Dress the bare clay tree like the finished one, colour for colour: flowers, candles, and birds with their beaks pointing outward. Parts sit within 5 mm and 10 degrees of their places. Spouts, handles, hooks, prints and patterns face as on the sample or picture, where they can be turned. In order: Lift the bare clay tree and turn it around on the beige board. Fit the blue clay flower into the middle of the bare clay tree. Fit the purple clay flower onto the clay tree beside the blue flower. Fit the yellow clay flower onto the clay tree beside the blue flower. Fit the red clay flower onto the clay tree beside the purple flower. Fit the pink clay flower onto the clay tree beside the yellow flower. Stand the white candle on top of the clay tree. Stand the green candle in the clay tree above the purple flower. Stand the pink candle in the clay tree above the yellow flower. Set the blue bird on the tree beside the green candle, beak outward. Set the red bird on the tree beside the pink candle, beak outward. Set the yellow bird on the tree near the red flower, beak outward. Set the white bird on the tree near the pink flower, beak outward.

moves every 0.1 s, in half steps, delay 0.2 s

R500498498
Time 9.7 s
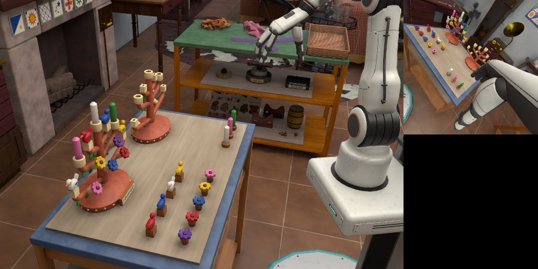C532 R580638619500600499401500486136t521485675i530648677m506649678r482650673l460647646e623557528

hold
Ri501500500m501500500r500485502l500497502
Ri503500500m502500500r501441491l502469509
Rm503500500r502417458l509424494
Ri502501500r503433425l510416454
Rr502472437l506450436
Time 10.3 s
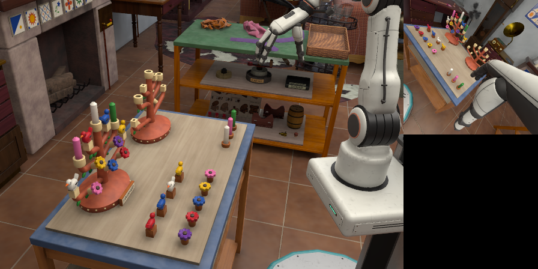C532 R580638619500600499401500486136t521485675i532648677m507649678r483604669l462623654e623557528

Rl501488453
Rr501500493l500502480
Rr500500497l501501494
Rl501500497 B502495500
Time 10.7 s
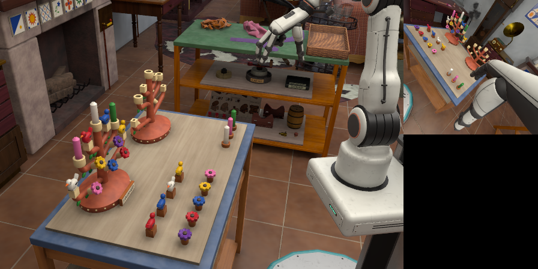C532 R580638619500600499401500486136t521484675i533648677m509649678r485557596l469554590e623557528

Rl501500498 B506484500
B512469500
B517457500
R495502503 B519450500
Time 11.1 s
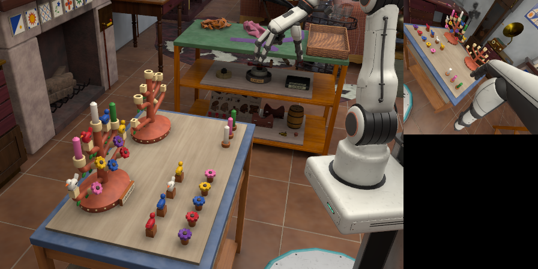C532 R578637623500600499401499486136t521484675i533648677m509649678r486557594l470555585e622557531

B518452500
B515460499
B511472499
B505487500
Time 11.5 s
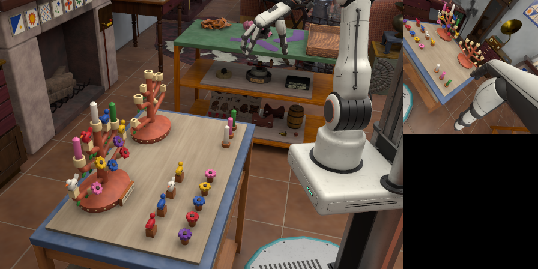C532 R567638643500600499401500486136t521484675i533648677m509649678r486557594l470555585e611557549

hold
hold
hold
hold
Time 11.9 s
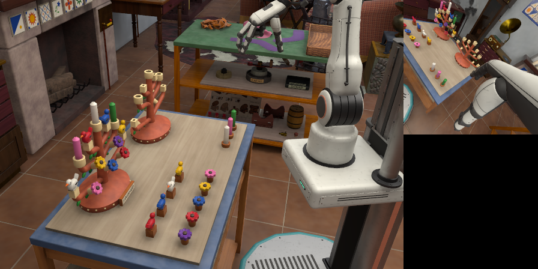C532 R564638647500600499401500486136t521484675i533648677m509649678r486557594l470555585e608556556

hold
hold
hold
R482490497500498498500t500505501i501495501m500495500
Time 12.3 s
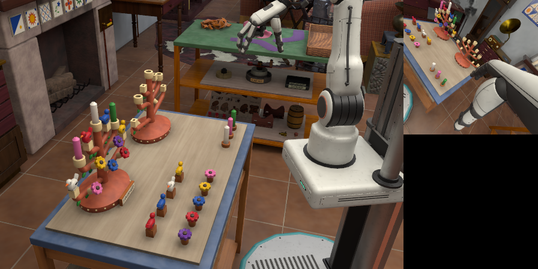C532 R564638647500600499401500486136t521484675i533648677m509649678r486557594l470555585e608557556

R460482496499498494500t500510502i501489501m500489500
R438472497494506485500t500512501i500490500m500488500
R424468496487514478500t500513500i500494498m500488500
R418466496486524474500t500510500i500493499m500488500
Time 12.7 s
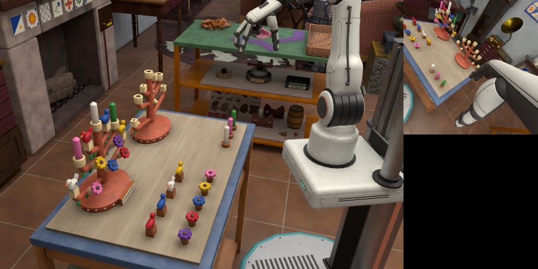C532 R559636647504600498401503485125t522492677i534637680m509641678r486557594l470555585e606557557

R416468495486532470500t500511500i500489500m500488500
R414468493490538470500t500511500i500488500m500488500
R414472491494540473500t500510500i500489500m500488500
R415472487498542475500t500510500i500489500m500488500
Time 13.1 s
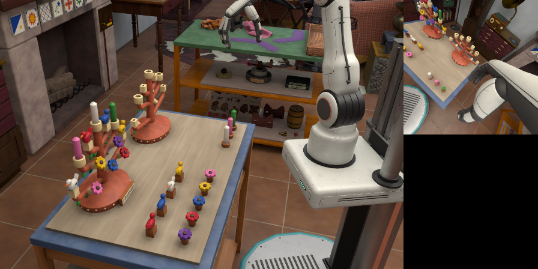C532 R540628646526595483404527507093t522509677i534624678m509623678r486557594l470555585e596561564

R411474485502546476500t500509500i500488500m500488500
R406476480505548479500t500509500i500488500m500488500
R404480477507550481500t500509500i500495500m500495500
R405484473510550485500t500509500i500495500m500496500
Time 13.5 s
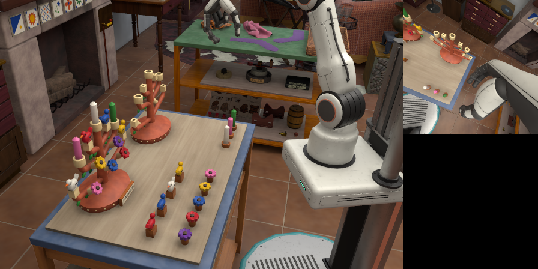C532 R521622642536589472419545538065t522521677i534608678m509607678r486557594l470555585e585565567

R401490471514552488500t500505499i500495499m500496499r500501499l500501499
R402494465516552490500t500500499i500498500m500499500r500501500
R402502463517554493500t500502500i500499500m500499500
R405510459519554495500t501513498i499494499m500495498r500500498l501500498
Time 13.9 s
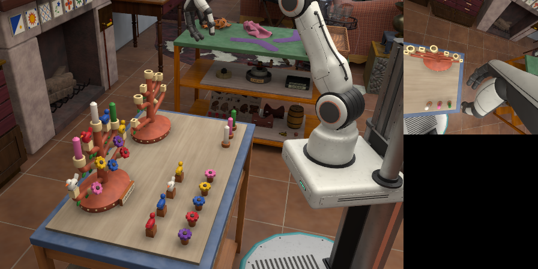C532 R503620636535588466442548565052t522529676i534603678m509602677r486557593l470556584e576569567

R409516458519554497500t500501500i500499500m500501500r500500501l501499501
R416520457522556499500
R423526460524554502500t499494501l500500501
R427528459526552504500i500502500
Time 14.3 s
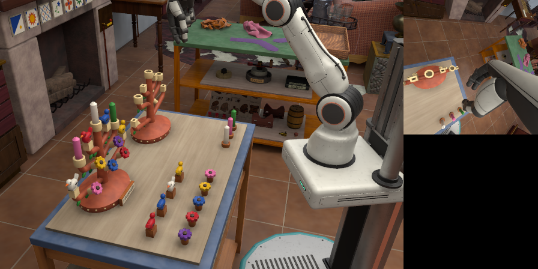C532 R479624627523592468481536591049t522532676i533601678m509602677r486557594l470555585e560576562

R431532459527552506500i500501500
R436536458529550506500
R441538461531546509500
R443542463529540508500
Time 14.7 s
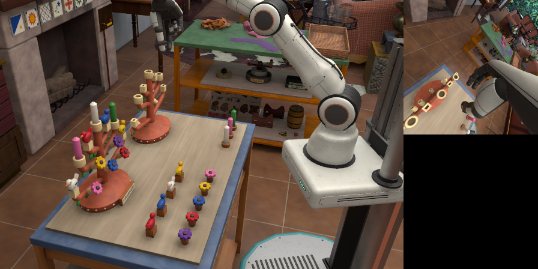C532 R465630620510597480513519597052t521530676i534603678m509603678r486557594l470556585e552580557

R450542468523530508500
R461538478515518506500
R474528486
R489512494
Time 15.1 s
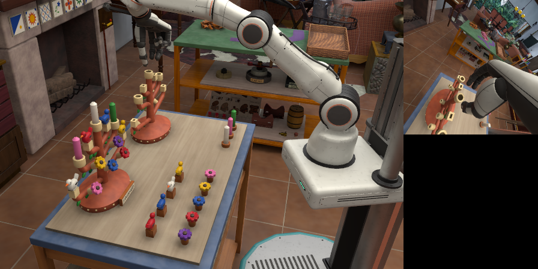C532 R452640613501600498539501592052t521530676i534603678m509603678r486557594l470556585e543588551

R498504498500500502500
hold
R504496499500500500500
R502496498
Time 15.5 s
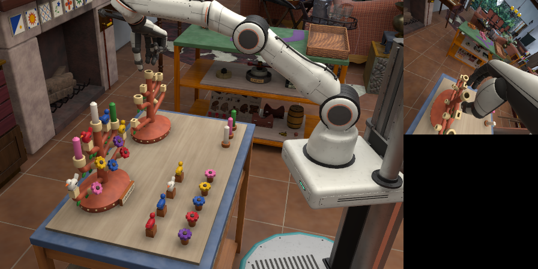C532 R450643612500600500540500592052t521530676i534603678m509603678r486557594l470556585e540592550

hold
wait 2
R504496499
R507496497
hold
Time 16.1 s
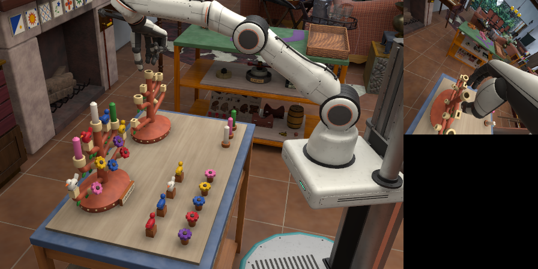C532 R450643612500600500540500592052t521530676i534603678m509603678r486557594l470556585e539592550

hold
hold
R508516499
R514534500
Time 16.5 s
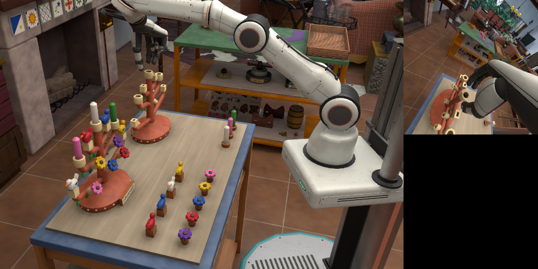C532 R450642612500600500540500592052t521530676i534603678m509603678r486557594l470556585e540591550

R512546502
R504550501t500502500i500498500m500498500
R500546498t500505500i500496500m500495500
R502532498t500507500i500493500m500493500
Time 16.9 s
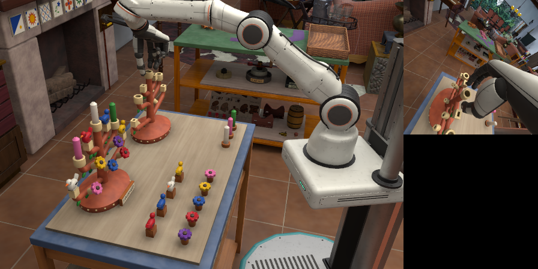C532 R452649612500600500540500592052t521530676i534603678m509603678r486557594l470556585e542588549

R502514498
R502506498t500507499m500497499r500500498l501500499
Rt500499500m500499500r500499500l501500500
Rt500502500i500496500m500496500
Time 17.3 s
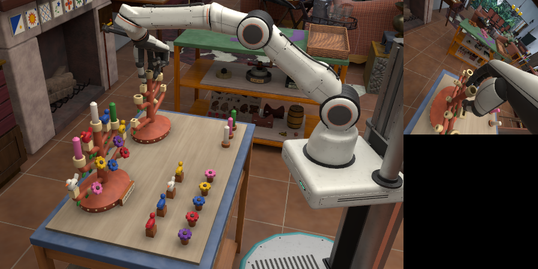C532 R452657612500600500540500592039t522536676i533596678m509597678r486557594l470556585e542588549

Rt500504501i500493500m500494501r500500501
Rt500510500i500488500m500489500
Rt500511500i500489500m500489500
Rt500502499i500499499m500499499r500500499
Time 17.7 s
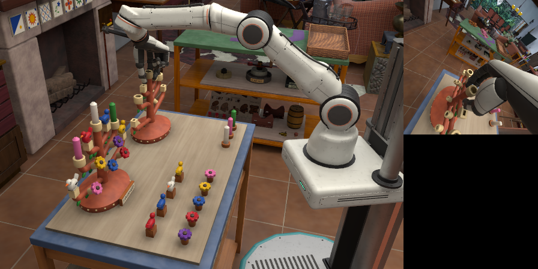C532 R452657612500600500540500592031t522540676i534592678m509592678r486557594l470555585e542588549

Rt501512496i498496497m500495496r500501497l500500497
Rt502524491i498490495m500490494r500500496l500500496
R502496498t503527490i498486495m499486493r500500496l501501496
Rm499486494r500500496l501501496
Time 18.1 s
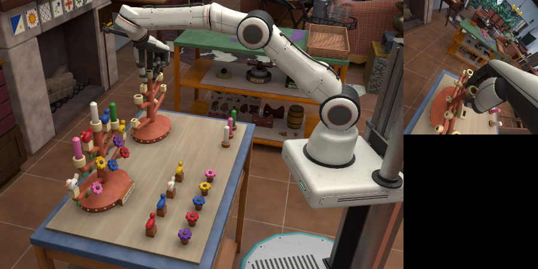C532 R452657613500600500540500592022t522546676i534588678m509589678r486557593l470556584e542588550

Rt502523492r500500496l501501496
Rt501516495i498491498m500490497r500501496
Rr500501496l500501497
R502492498r500501496l500501497
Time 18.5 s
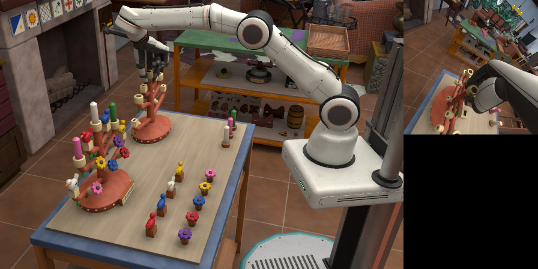C532 R452658612500600500540500592018t522548675i534586677m508588677r486557587l470557578e542588549

R502490498r499501496l500501497
R502484498
R502478498t501519494i498489497m500489496r499502498l500501498
R502470498t502522493i498488496m500487495r500502498
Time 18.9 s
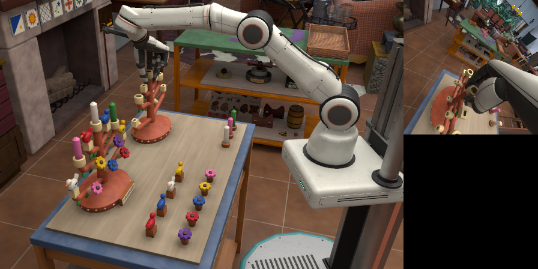C532 R452657612500600500540500592019t522547675i533587678m509588678r486558582l469558574e542588549

R504468499500498500500t502526491i498486495m499486494l500501499
R504464499500494500500t502528490m499485493r500502499
R504470499500478500500t502529489i498485495m499484493
R507478497502462500500
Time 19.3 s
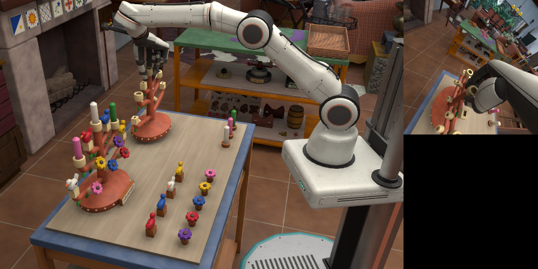C532 R452654612500600500540500592018t522547676i533586678m509587678r486560580l469559572e542588549

R509488495502454502500
R507490495500450502500
R507490497500450500500
R507490497502450502500
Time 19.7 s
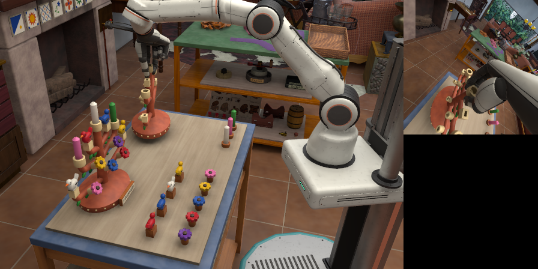C532 R452651612501600500512500599017t521547676i534585677m508587678r486561579l469560572e553576547

R507490497502450502500
R509488497502450502500
R507490497502450502500
R509490497500450502500
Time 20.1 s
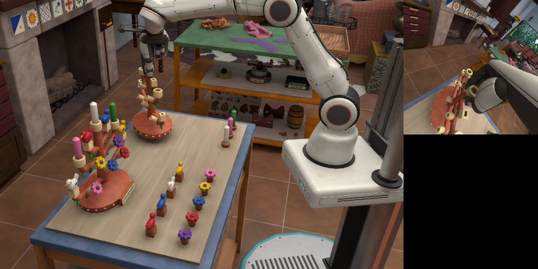C532 R453651612501600500479501598017t521547676i534585677m508587678r486561579l469560572e561569546

R507490497500450502500
R506490499500450502500
R507490497500454502500
R506488499500456502500
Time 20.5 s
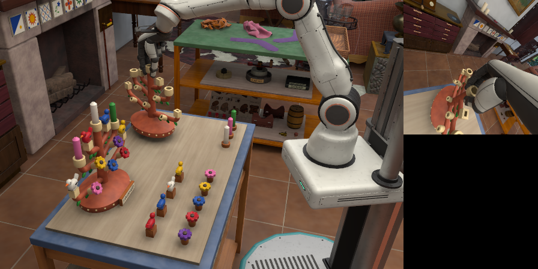C532 R454651611501600500441501580017t521547676i534585677m508587678r486561579l469560572e571564547

R506488499500460502500
R506490499500462502500
R506492499500464502500
R504490499500466502500
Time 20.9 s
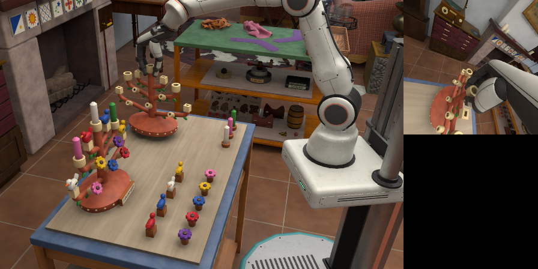C532 R455651611502600500420501560017t521547676i534585677m508587678r486561579l469560572e573563548

R504490499500466502500
R505490497500466502500t504529489
R505490497498464502500
R504490499498462502500
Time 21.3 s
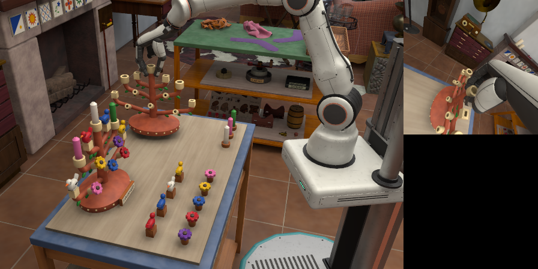C532 R456651611501600501406501534017t521547676i534585677m508587678r486561579l469560572e574563551

R506492499498458502500
R507490497498456502500
R507492497500454500500
R507490497500452500500
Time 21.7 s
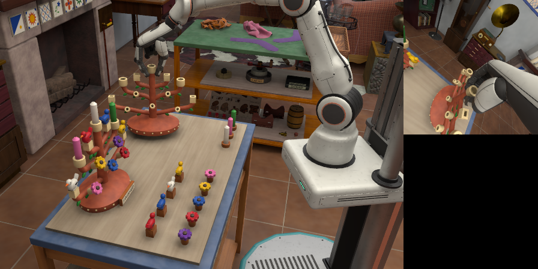C532 R456651611501600501400501504017t521547676i534585677m508587678r486561579l469560572e572566556

R507492497498450500500
R507492497496450499500
R507492495496450499500
R507492495498450500500
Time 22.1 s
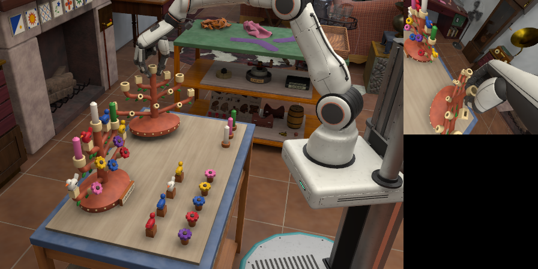C532 R457651611500600501405501468017t522547676i534585677m508587678r486561579l469560572e567572563

R507492495498450500500
R507494495498452498500
R507498497498460498500
R505504495498470498500
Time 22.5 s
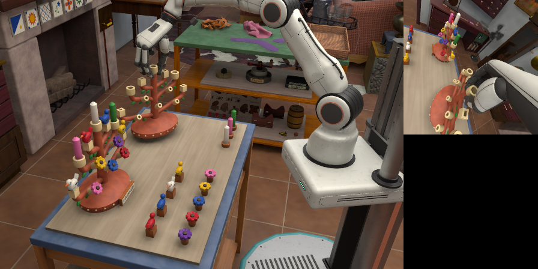C532 R458651611499600501424500435017t522547676i534585677m508587678r486561579l469560572e559582571

R505508495498484498500
R503510496498494500500
R505510497498500500500
R505510497
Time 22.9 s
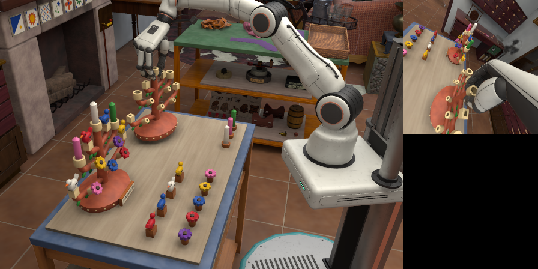C532 R458653611500600501437501423017t521547676i534585677m508587678r486561579l469560572e556587573

R503510496
R502508498
R502506498
R502516498t503522493i498490497m500489495
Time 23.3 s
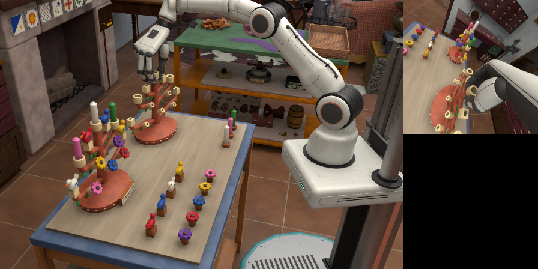C532 R458657610500600500437500423017t522548675i534585677m508587678r486561579l469560572e555588574

R502516498t501507498i499497499m500496499
Rt500499500i500501500m500501501
R502516500t500499500i500502500m500502500
Rt500499500i500503500m500503500
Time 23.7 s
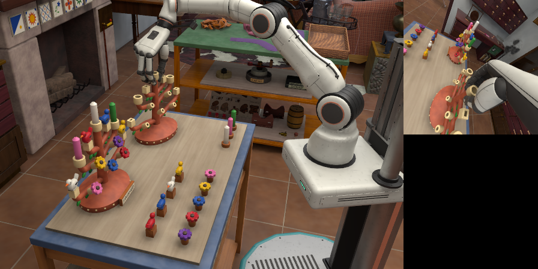C532 R458658610499600500437500423017t522547676i534584677m509586677r486561579l469560572e555588574

Rt500498500i500503500m500503500
Rt500494500i500507500m500506500r500499502l500499502
Rt500488500i500514501m500511500r500500505
Rt500487501i500516501m500512501r500499506l501497507
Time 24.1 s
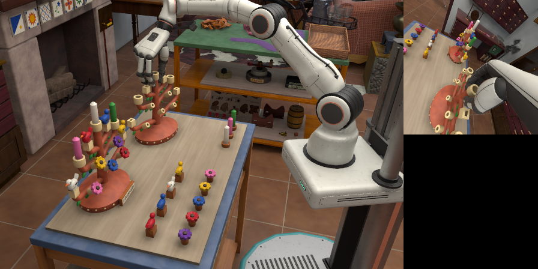C532 R458660610500600500437500423022t522545676i534587677m509589677r486561579l469560572e555588574

Ri500509501r500499504l502496506
Rt500490501i500508501m500504500r500496506l501498507
R502498498500500500500t500488502i500509502r500497505l501500505
Rt500486502i500511501r500498505
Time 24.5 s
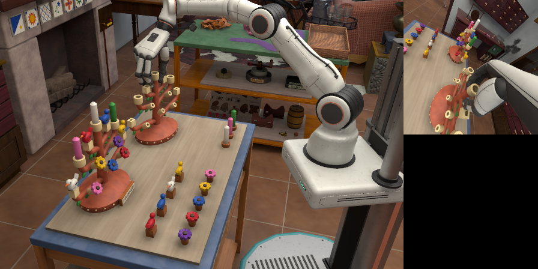C532 R458660610500600500437500422040t522538675i534597677m509602678r486559586l470555579e555588574

R504498499t499485502i500512501r500500503l501500502
Rt499484501i501513501r500500503
Rt500482502i501515502l500500501
Rt500481502i501516502
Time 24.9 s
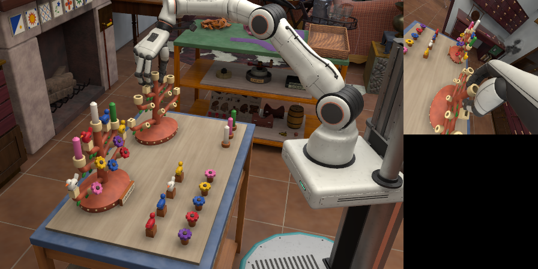C532 R458660610500600500437500422041t521538676i533597677m509603678r486557592l470556584e555589574

Rt500479502i502517502
Rt500477502i502518502
Rt500475502i502519502
Rt500474502i502520502
Rt500472502i502521502
Rt500471502i503523502
Rt500469501i503524501
Rt499469501i503524501
Rt498469501i504523501
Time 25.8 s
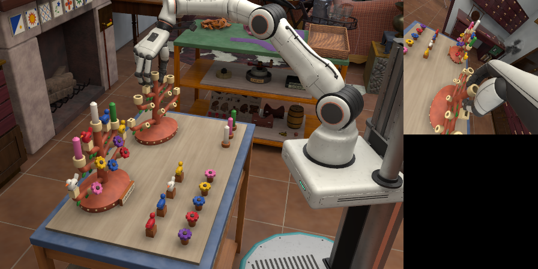C532 R458659610500600500437500422044t523536676i533599678m509603678r486557594l470556585e555588574

Rt497468500i504524501
hold
Rt496467500i504525501
Rt496466501i505526501
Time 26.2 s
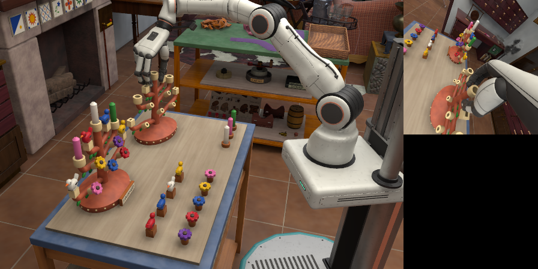C532 R458659610500600500437500423045t523535675i533600677m509603678r486557594l470556585e555588574

Rt498487502i502509501m500499500
R506504499t499500500i501500500m500496499r500501497l501500498
R506482499t501513498i500493499m500490498r500500496l501500496
R506450499t502522495i499487498m500487497r500500496
